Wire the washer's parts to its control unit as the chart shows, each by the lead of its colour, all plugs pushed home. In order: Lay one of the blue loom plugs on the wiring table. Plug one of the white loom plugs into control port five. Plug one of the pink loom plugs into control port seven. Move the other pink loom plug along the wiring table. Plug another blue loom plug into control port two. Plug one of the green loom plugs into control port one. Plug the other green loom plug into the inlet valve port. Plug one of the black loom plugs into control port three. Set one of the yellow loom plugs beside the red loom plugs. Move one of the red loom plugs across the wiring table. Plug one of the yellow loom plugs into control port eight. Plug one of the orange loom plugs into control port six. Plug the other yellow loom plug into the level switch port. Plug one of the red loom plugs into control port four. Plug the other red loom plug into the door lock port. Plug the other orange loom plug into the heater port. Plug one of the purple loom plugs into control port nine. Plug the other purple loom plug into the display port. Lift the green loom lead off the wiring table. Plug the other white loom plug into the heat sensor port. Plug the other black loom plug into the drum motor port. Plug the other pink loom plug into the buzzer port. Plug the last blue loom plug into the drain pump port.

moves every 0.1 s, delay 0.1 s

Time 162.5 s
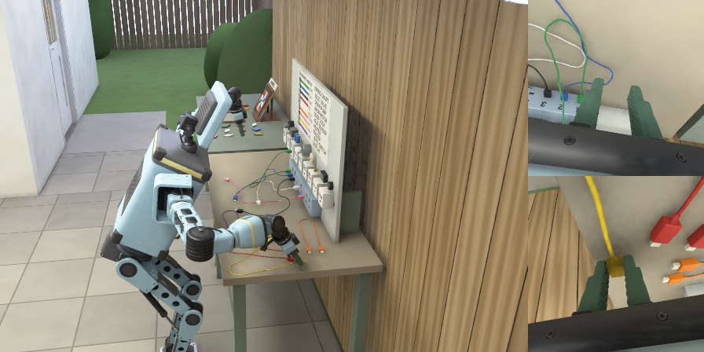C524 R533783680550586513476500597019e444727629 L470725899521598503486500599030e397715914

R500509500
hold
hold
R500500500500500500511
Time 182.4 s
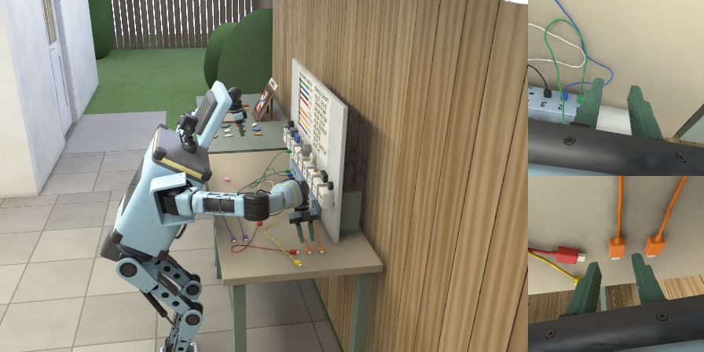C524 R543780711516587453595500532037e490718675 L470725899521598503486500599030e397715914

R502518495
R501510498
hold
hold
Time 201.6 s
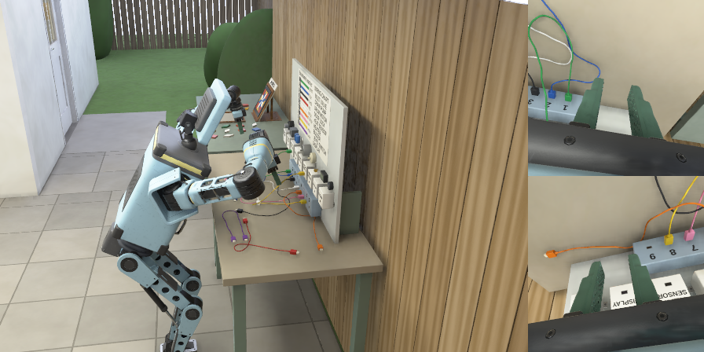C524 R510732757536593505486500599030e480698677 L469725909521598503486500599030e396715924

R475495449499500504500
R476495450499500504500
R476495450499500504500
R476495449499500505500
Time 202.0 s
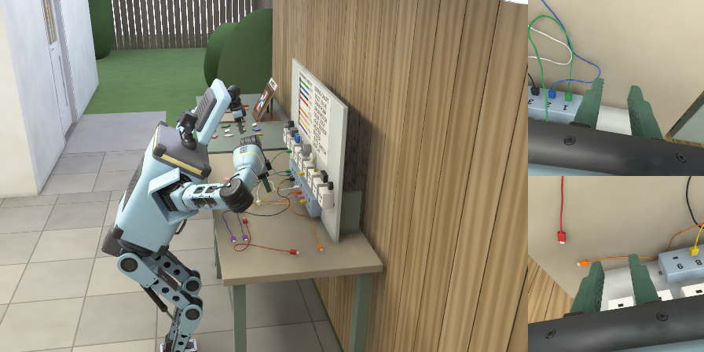C524 R500730736532595505486500599030e468702659 L469725909521598503486500599030e396715924

R475495449499500505500e461512462
R475495450499500504500e459512466
R476495450499500504500
R477496452499500504500
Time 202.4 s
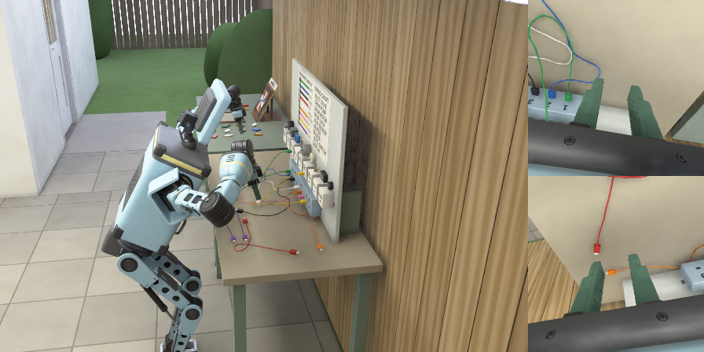C524 R488728714526596504485500599030e450708644 L469725909521598503486500599030e396715924

R478496456499500504500
R481496462499500503500
R487497472499500503500
R492499483
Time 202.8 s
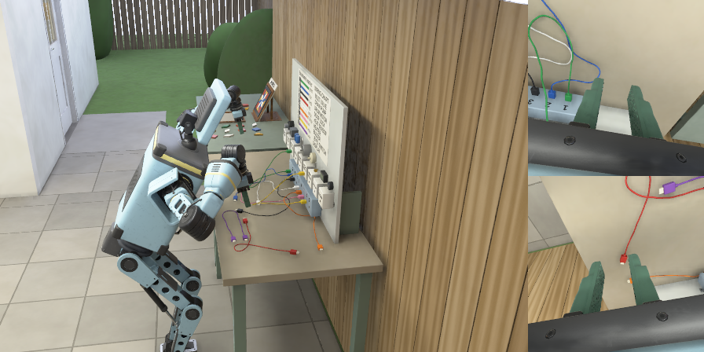C524 R479727696522598503485500599030e437715637 L469725909521598503486500599030e396715924

R497500493
hold
hold
hold
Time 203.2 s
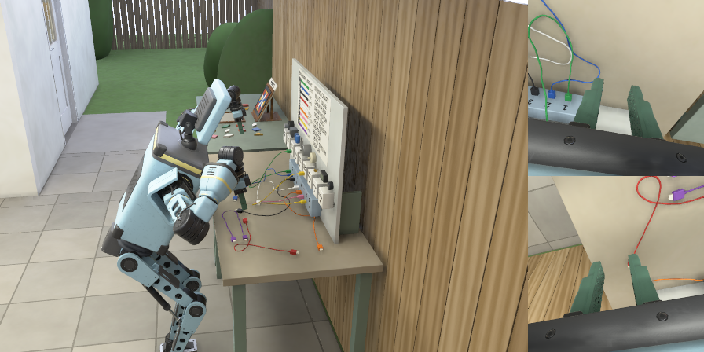C524 R478726693520598503485500599030e436716636 L469725909521598503486500599030e396715924

B500497500
B500492500
B499485500
B499479500
B499475500
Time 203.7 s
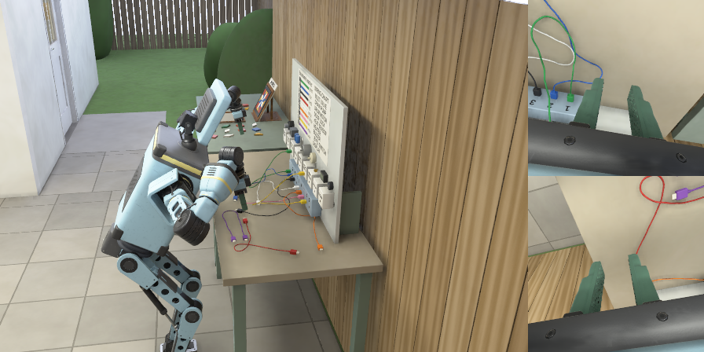C524 R479726689520598502485501599030e436716631 L469725905521598503486500599030e396715918

R500500499 B499471500
B499468499
B499465499
B498465500
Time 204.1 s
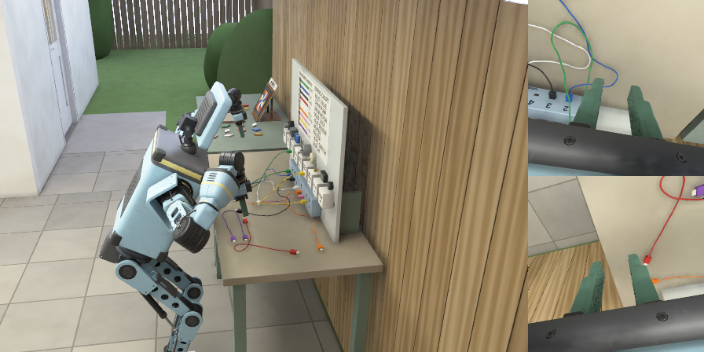C524 R480726676520598502486500599030e438716617 L471725891521598503486500599030e398715904

B498466500
B499468500
B499471500
B499474500
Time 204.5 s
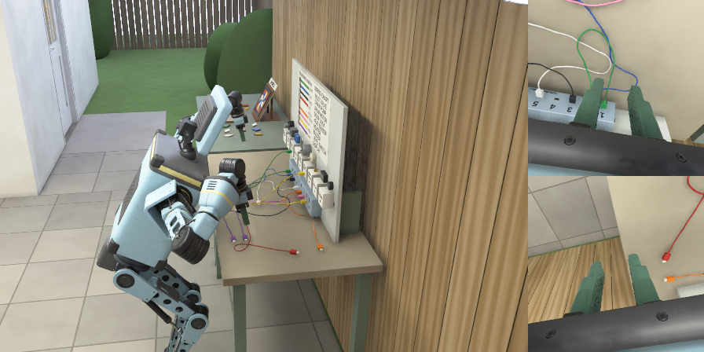C524 R481726661520598503485500599030e439716603 L472725877521598503486500599030e399715890

B499479499
B499484500
B500491500
hold
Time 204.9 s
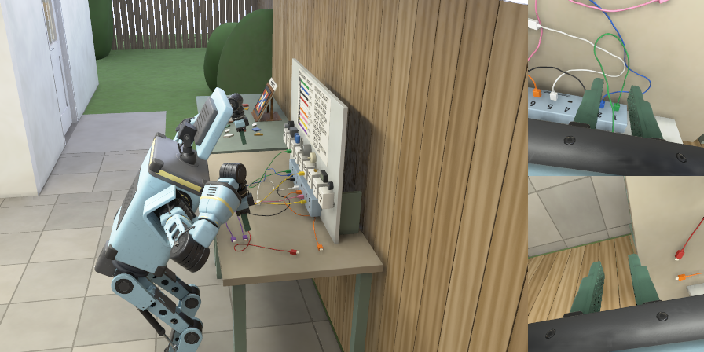C524 R482726652520598503486500599030e440716596 L473725868521598504486499599030e400715883

hold
hold
hold
hold
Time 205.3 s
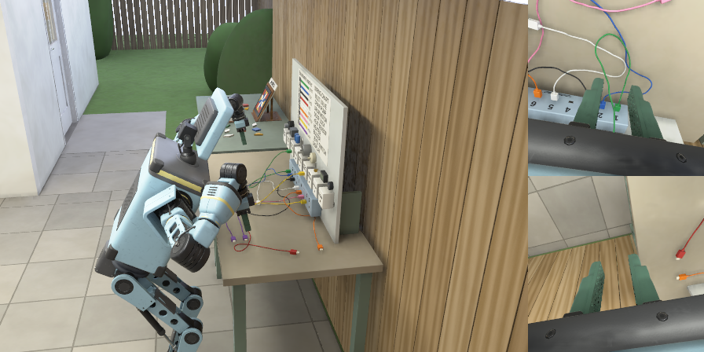C524 R482726653520598503486500599030e440716596 L473725868521598503486500599030e400715883

hold
hold
L500501499500499500500
L501504490501496499500
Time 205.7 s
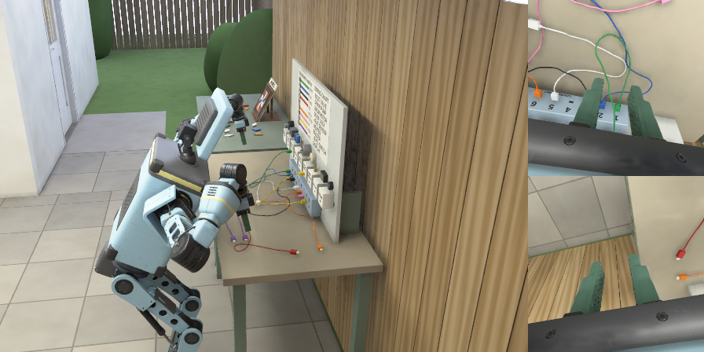C524 R482726653520598503486500599030e440716596 L473725868521598503485500599030e400715883

L502508479502491499500
L502513468503486498500
L503516459503482498500
L503518454503479498500
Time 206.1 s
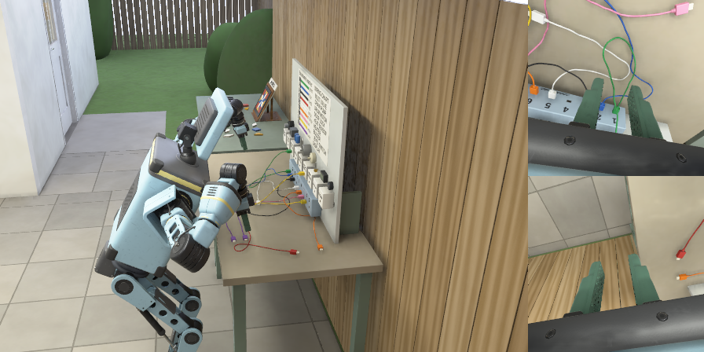C524 R482726652520598503486500599030e440716596 L474731855522597512466496594030e403714883

L503520452503478497500
L504520452504478497500e533481492
L504520452504478497500
L503519451504477497500
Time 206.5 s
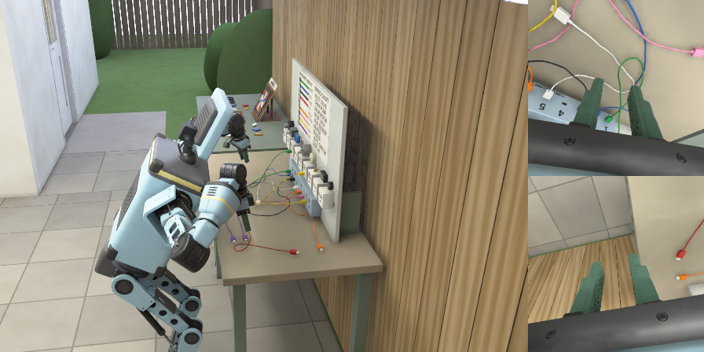C524 R482726653520598503486500599030e440716596 L476739834520595525437493578030e418707879

L502520451503477497500
L502520451503477497500
L503520451503477497500e557482462
L503520451503477497500e554480455
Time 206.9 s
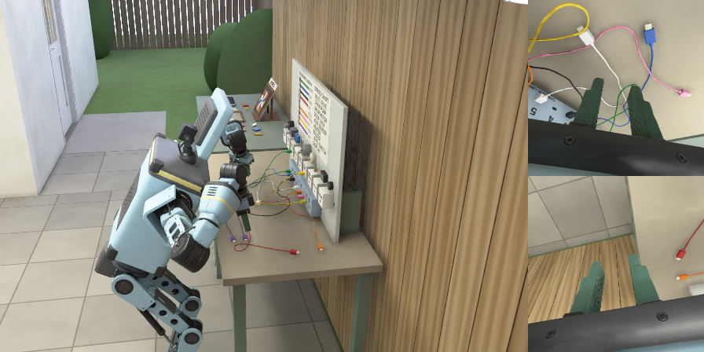C524 R482726653520598502486501599030e440716596 L476748812514592536414493551030e443699865

L502520451504478497500e548476448
L502519451504478496500e544481444
L502519451504478496500e540490444
L502520451503478497500e536499443
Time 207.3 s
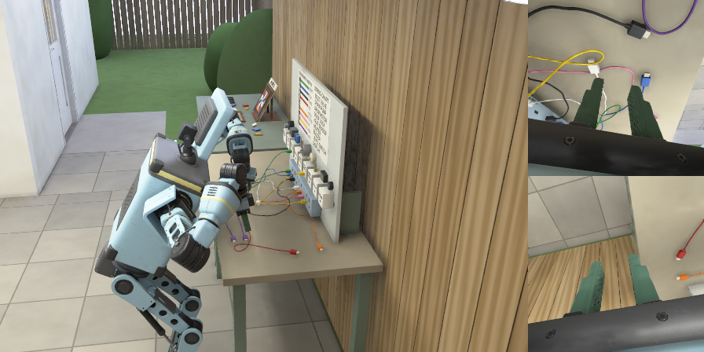C524 R482726652520598503486500599030e440716596 L477757791505589545402495520030e462691841

L502520451503478497500
L502519455503479497500
L501518460503482497500
L501515470502486498500
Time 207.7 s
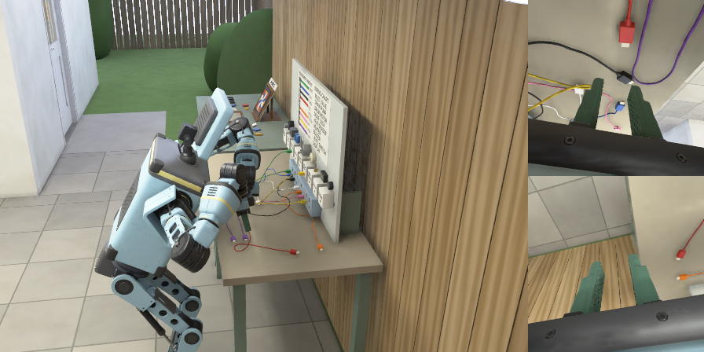C524 R482726652520598503486500599030e440716596 L477765771494587549401499489030e474695818

L501511481501491499500
L500506491500495499500
hold
hold
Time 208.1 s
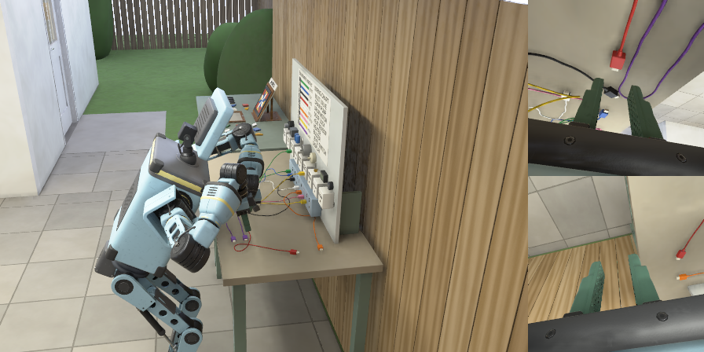C524 R482726652520598503486500599030e440716596 L477768766490587549402500479030e476697812

hold
L500509504
L499519509
L498527513500499501500e502510507
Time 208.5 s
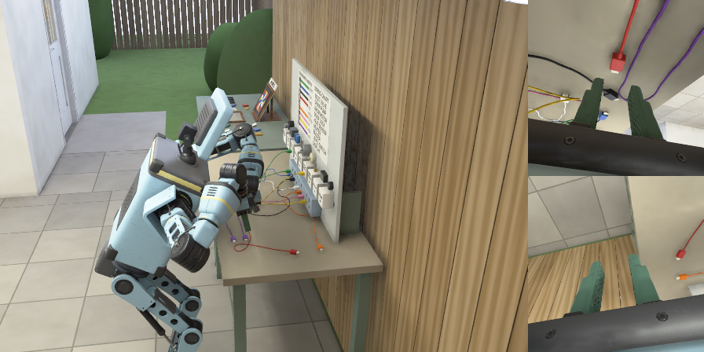C524 R482726652520598503486500599030e440716596 L477772767490587549402500480030e476699813

L497530513e503514506
L498526509500499500500e503513506
L499518505
L499510502
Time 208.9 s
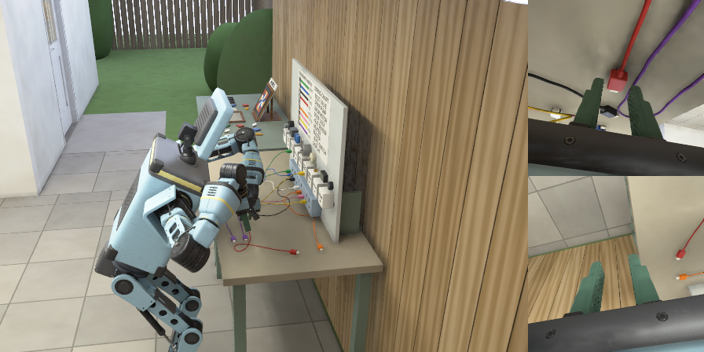C524 R482726653520598503486500599030e440716596 L476783772489587549402500478030e477704815

hold
L500500500
hold
L500500500500500500470
hold
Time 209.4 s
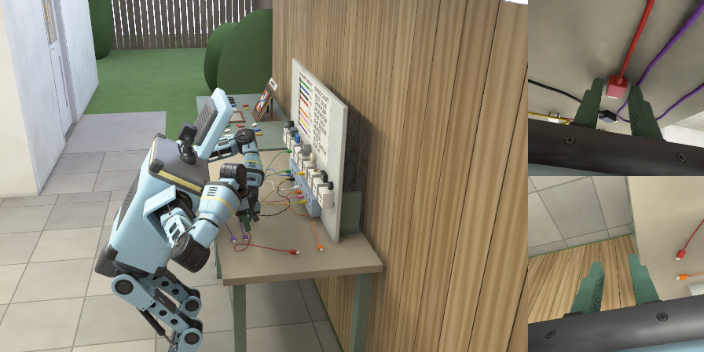C524 R482726652520598503486500599030e440716596 L476784772489587549402500478025e478705815

hold
hold
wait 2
L500489501500501500500
L501477503500504500500
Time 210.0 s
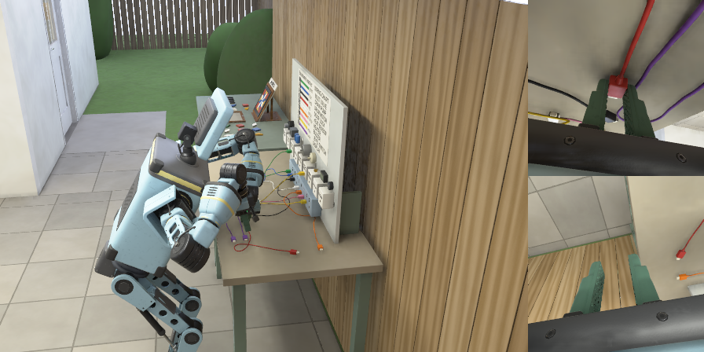C524 R482726652520598503486500599030e440716596 L476784772489587549402500478019e477704816

L504466508500509500500
L507460513500514500500
L512458518500518500500
L517459525500522500500
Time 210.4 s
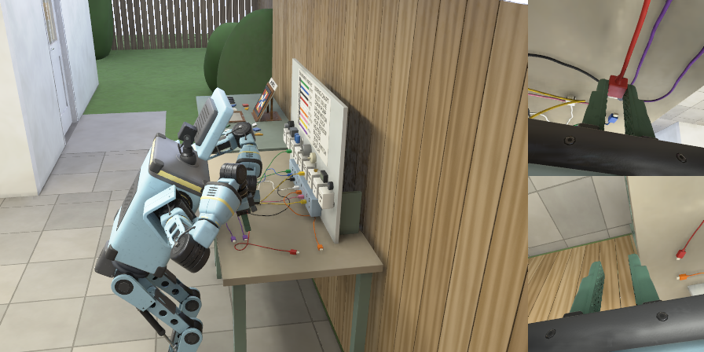C524 R482726652520598503486500599030e440716596 L479768776498587549400500495019e472694823

L522468533500524501500
L526478539500524501500e477492540
L528489543500523500500e475498542
L529495545500523500500
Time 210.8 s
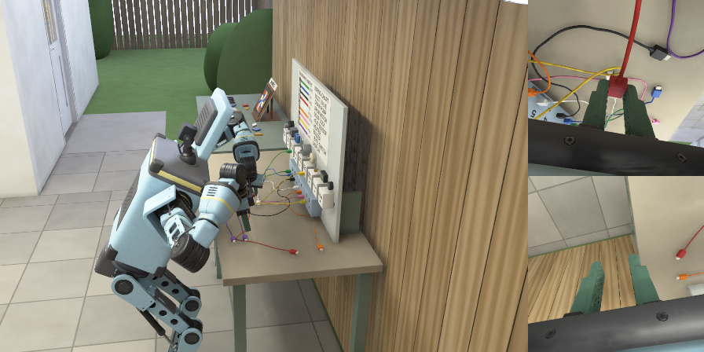C524 R482726652520598503486500599030e440716596 L489756791514587547404500530019e462690840

L528499545500523500500
L528500544500522500500
L528501544500522500500
L529501544500522500500
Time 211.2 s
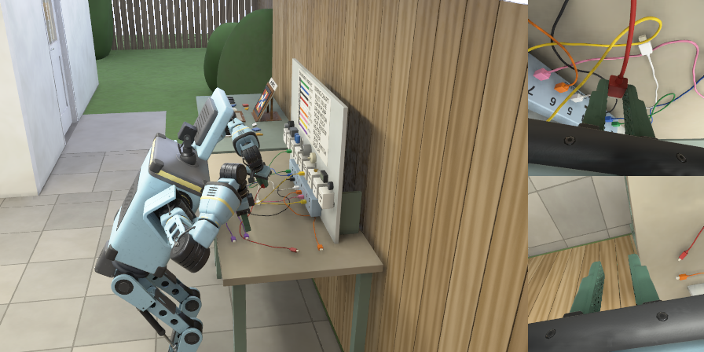C524 R482726652520598503486500599030e440716596 L502755810529587540420500559019e450696859

L528500543500522500500e469513529
L527500543500522500500e470513525
L528502543500523499500e472515522
L527507542500523500500
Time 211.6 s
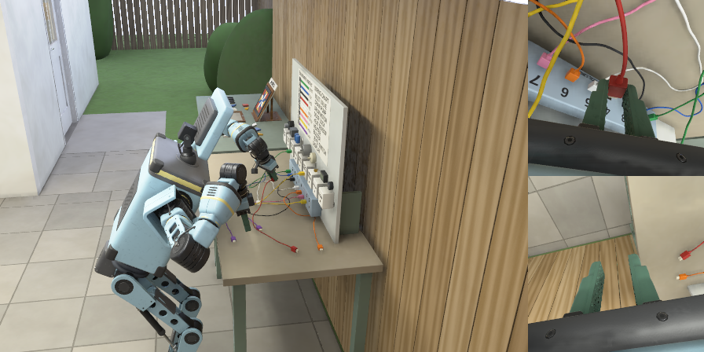C524 R482726652520598503486500599030e440716596 L514755829540587528443500582018e437703870

L525516539500524500500
L522526533500524500500
L519532523500520500500
L517533514500515500500
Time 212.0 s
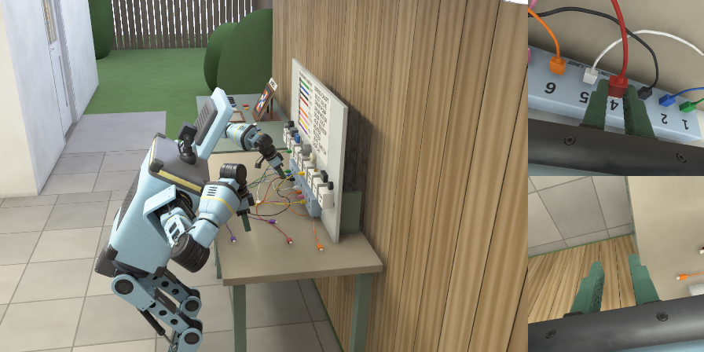C524 R482726653520598503486500599030e440716596 L525763845547587513475500597018e431711875

L516525507500509500500
L513515503
L508507500
hold
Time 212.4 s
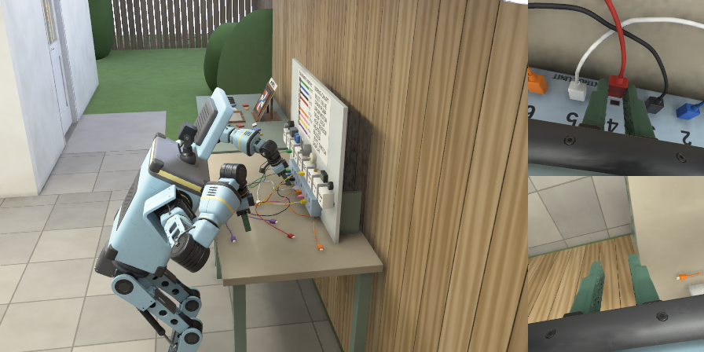C524 R482726652520598503486500599030e440716596 L531773848548587507486500599019e435714874

hold
hold
hold
L502499504500500499500
L504498508500500498500
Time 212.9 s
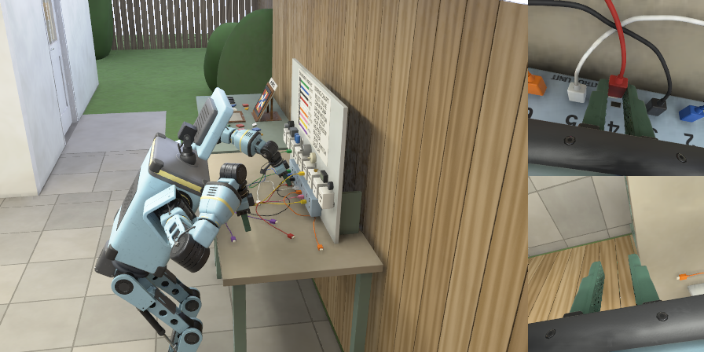C524 R482726652520598503486500599030e440716596 L532773848549587508485500599019e435714874

L506498507
L508499503
L509500501e506495496
L509500501
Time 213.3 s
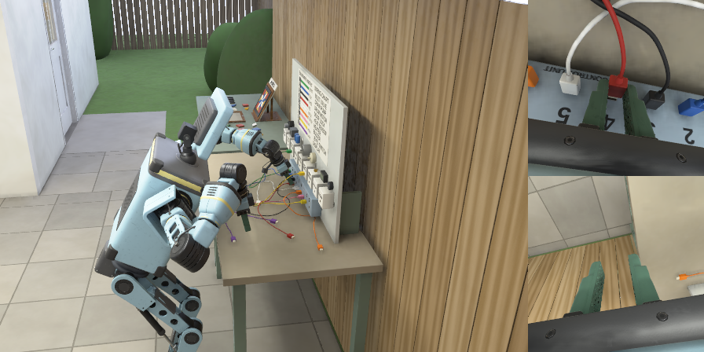C524 R482726652520598503486500599030e440716596 L535772850550586507485500599019e436714873

L510500502
L512499502
L514499502
L514499503
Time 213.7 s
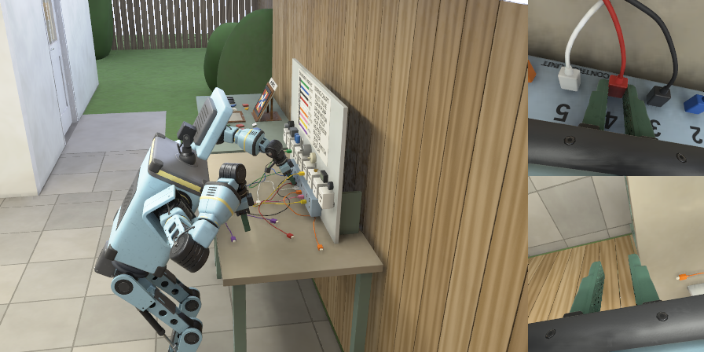C524 R482726652521598503486500599030e440716596 L538772851548587507486500599019e440713871

L506499501
L501499501
L500499500
hold
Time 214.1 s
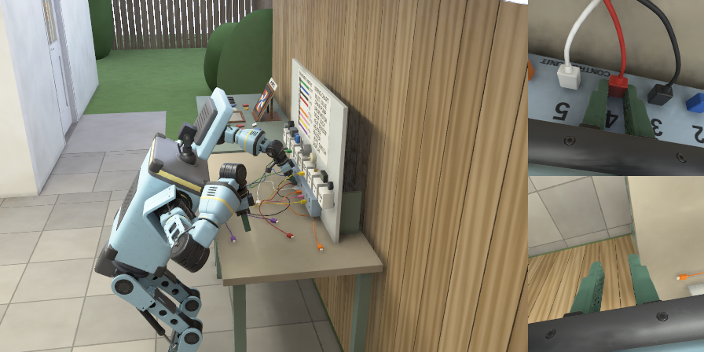C524 R482726653520598503486500599030e440716596 L538772851549587507485500599018e439713872

hold
L501499500500500499511
hold
hold
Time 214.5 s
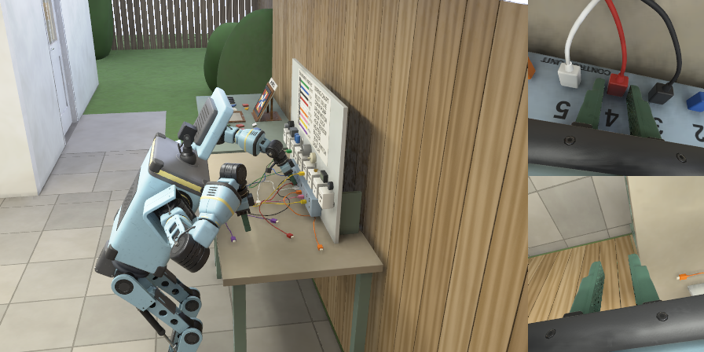C524 R482726652520598503486500599030e440716596 L538772851550586507485500599029e439713872

hold
L499499500
L495491498500501500500
L492481495500502500500
L492469490500504499500
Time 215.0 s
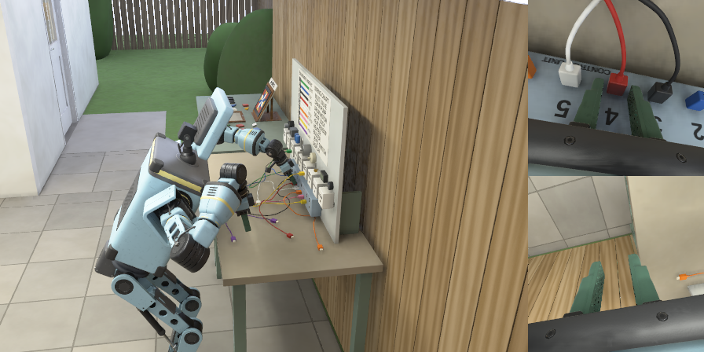C524 R482726652520598503486500599030e440716596 L537770850550586507486500599029e437712873

L493460486500507499500
L495455481499509500500
L496454477499511500500e497482497
L497457471500512499500
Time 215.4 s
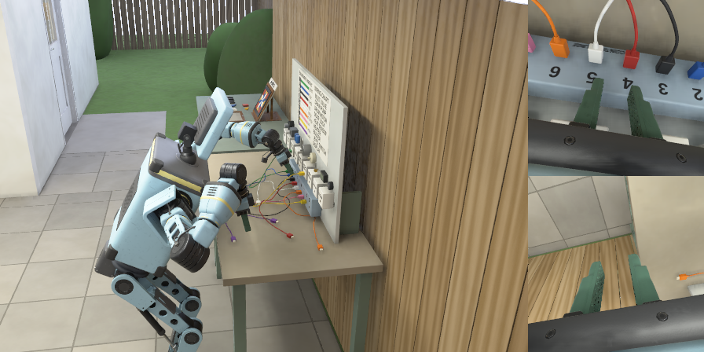C524 R482726652520598503486500599030e440716596 L534752843551586501497501600029e434706873

L497461464500513499500
L497470456499514499500
L496480451499514499500
L496490448499513499500e513490489
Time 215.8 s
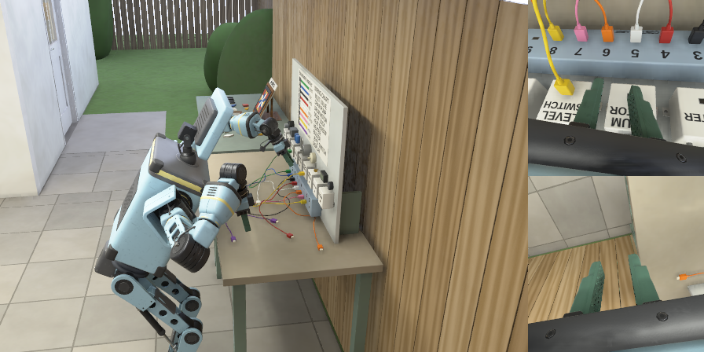C524 R482726652520598503486500599030e440716596 L532737826552585490518501598029e438701869

L495497447499512500500e514490488
L495499446499512500500e516492487
L495500446499512499500
L495500447499512499500
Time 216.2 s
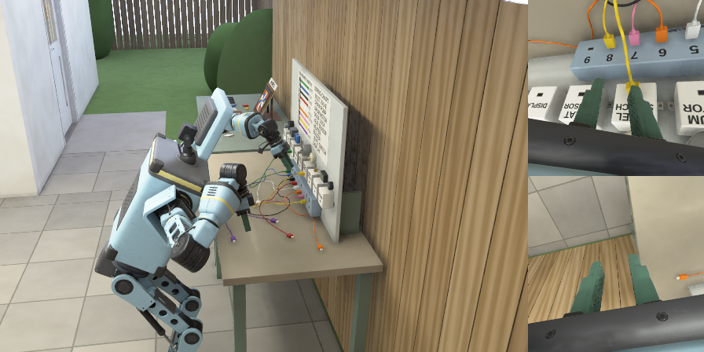C524 R482726652520598503486500599030e440716596 L529735803550584480535502594029e445697863

L494500447499512499500
L494500446499512499500e520492479
L494501446499512499500
L494505447499512499500
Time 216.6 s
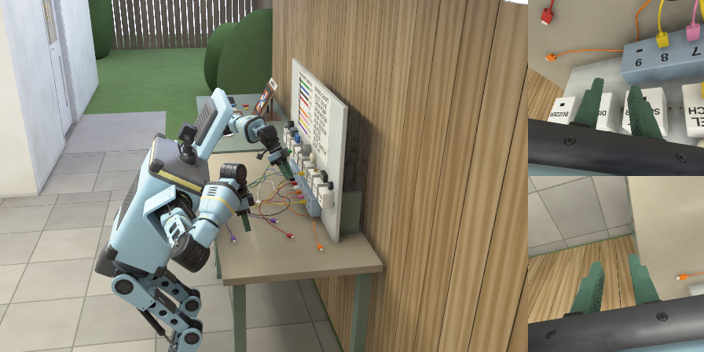C524 R482726653520598503486500599030e440716596 L527735780546583470552502586029e453695855

L494512449499513499500
L495522454498513499500
L495531460498513500500e519513483
L495539467499513500500e518518485
